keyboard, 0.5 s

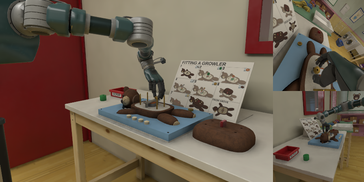R 99 235 1018, 0 100 -2, 40 -2 -92, 35, tips 15 22 124, 24 72 125, 6 72 125, -10 40 66, -22 39 59. Base. Camera 308, 0 20 98, 100 2 0

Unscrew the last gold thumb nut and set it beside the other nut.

> s1 x7 thumb 0 4 0 index 0 -4 0 middle 0 -4 0
